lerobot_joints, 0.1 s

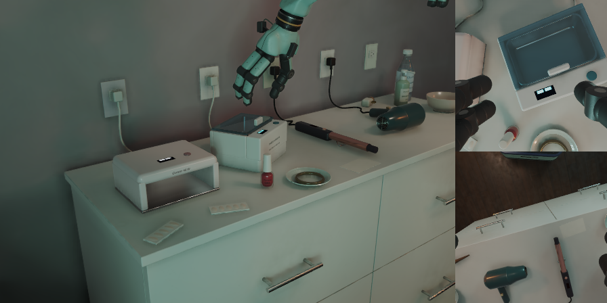R joints -35 32 4 74 -51 106 -82, 532 28 419, 0 0 -100, 0 100 0, 152, tips 0 -92 177, 15 90 178, -15 90 178. L joints 3 32 -13 88 -50 47 114, 699 468 203, 29 27 -92, 47 -87 -11, 88, tips 0 59 177, 15 -52 178, -15 -52 178. Torso joints 516. Camera -333 818 457, 91 -23 -35, -26 -97 -3
{"right_j1.pos": -35.3, "right_j2.pos": 31.9, "right_j3.pos": 4.0, "right_j4.pos": 73.5, "right_j5.pos": -51.3, "right_j6.pos": 106.3, "right_j7.pos": -81.9, "right_grip.pos": 100, "right_thumb_x.pos": 0.0, "right_thumb_y.pos": -91.7, "right_thumb_z.pos": 176.7, "right_index_x.pos": 15.2, "right_index_y.pos": 90.1, "right_index_z.pos": 178.2, "right_middle_x.pos": -15.2, "right_middle_y.pos": 90.1, "right_middle_z.pos": 178.2, "left_j1.pos": 2.6, "left_j2.pos": 31.7, "left_j3.pos": -12.7, "left_j4.pos": 88.1, "left_j5.pos": -49.5, "left_j6.pos": 46.9, "left_j7.pos": 114.5, "left_grip.pos": 58, "left_thumb_x.pos": 0.0, "left_thumb_y.pos": 58.8, "left_thumb_z.pos": 177.0, "left_index_x.pos": 15.2, "left_index_y.pos": -51.7, "left_index_z.pos": 178.1, "left_middle_x.pos": -15.2, "left_middle_y.pos": -51.7, "left_middle_z.pos": 178.1, "t1.pos": 516.0}

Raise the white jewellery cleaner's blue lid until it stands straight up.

{"right_j1.pos": -35.3, "right_j2.pos": 31.9, "right_j3.pos": 4.0, "right_j4.pos": 73.4, "right_j5.pos": -51.4, "right_j6.pos": 106.4, "right_j7.pos": -82.0, "right_grip.pos": 100, "right_thumb_x.pos": 0.0, "right_thumb_y.pos": -91.7, "right_thumb_z.pos": 176.7, "right_index_x.pos": 15.2, "right_index_y.pos": 90.1, "right_index_z.pos": 178.2, "right_middle_x.pos": -15.2, "right_middle_y.pos": 90.1, "right_middle_z.pos": 178.2, "left_j1.pos": -0.7, "left_j2.pos": 37.1, "left_j3.pos": -15.4, "left_j4.pos": 86.3, "left_j5.pos": -53.7, "left_j6.pos": 42.4, "left_j7.pos": 127.9, "left_grip.pos": 56, "left_thumb_x.pos": 0.0, "left_thumb_y.pos": 55.8, "left_thumb_z.pos": 177.0, "left_index_x.pos": 15.2, "left_index_y.pos": -50.7, "left_index_z.pos": 178.1, "left_middle_x.pos": -15.2, "left_middle_y.pos": -50.7, "left_middle_z.pos": 178.1, "t1.pos": 515.8}
